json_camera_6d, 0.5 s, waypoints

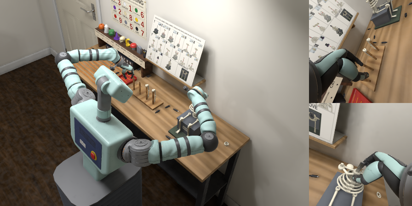R 255 -8 1745, -19 45 87, 85 -37 38, 12, tips 12 22 104, 13 55 106, 5 38 54. L -167 -166 1960, -1 73 68, -99 8 -9, 13, tips 12 -21 104, 13 -58 106, 5 -36 62. Base. Camera 1409, 1 -73 -68
{"right": {"position": [0.255, -0.008, 1.745], "rotation": [-0.493, -0.814, 0.307, 0.848, -0.371, 0.378], "gripper": 0.012, "thumb": [0.012, 0.022, 0.104], "index": [0.013, 0.055, 0.106], "middle": [0.005, 0.038, 0.054]}, "left": {"position": [-0.167, -0.166, 1.960], "rotation": [0.119, 0.676, -0.728, -0.993, 0.077, -0.091], "gripper": 0.013, "thumb": [0.012, -0.021, 0.104], "index": [0.013, -0.058, 0.106], "middle": [0.005, -0.036, 0.062]}, "base": [0.000, 0.000, 0.000]}

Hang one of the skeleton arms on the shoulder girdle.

{"right": {"position": [0.257, -0.013, 1.739], "rotation": [-0.493, -0.814, 0.307, 0.848, -0.371, 0.378], "gripper": 0.014, "thumb": [0.012, 0.021, 0.104], "index": [0.013, 0.058, 0.105], "middle": [0.005, 0.037, 0.061]}, "left": {"position": [-0.157, -0.164, 1.959], "rotation": [0.097, 0.663, -0.742, -0.995, 0.061, -0.076], "gripper": 0.015, "thumb": [0.012, -0.020, 0.104], "index": [0.013, -0.059, 0.106], "middle": [0.005, -0.037, 0.062]}, "base": [0.000, 0.000, 0.000]}
